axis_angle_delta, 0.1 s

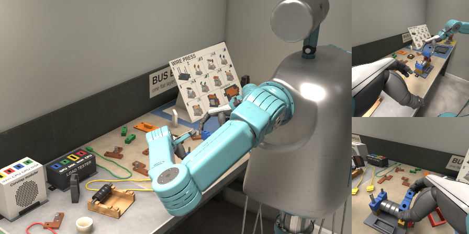R 435 -130 124, 1 52 -85, 100 -3 -1, 54, tips 16 11 124, 23 80 125, 7 80 125. L 329 165 191, -29 -49 -82, -86 51 0, 72, tips 15 -3 124, 24 -90 125, 7 -90 125. Base. Camera -460 1243 1002, 55 -71 -44, -79 -61 1

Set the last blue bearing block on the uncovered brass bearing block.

right position: -0.1 0.1 -1.1; rotation: 0.79 0.62 0.00 0.5; gripper: 4.0; thumb: 0.2 2.8 -0.5; index: -0.1 -1.4 -0.2; middle: 0.0 -1.3 -0.3
left gripper: 7.3; thumb: 0.0 0.0 0.0; index: 0.0 0.0 0.0; middle: 0.0 0.0 0.0
base: 0.0 0.0 0.0
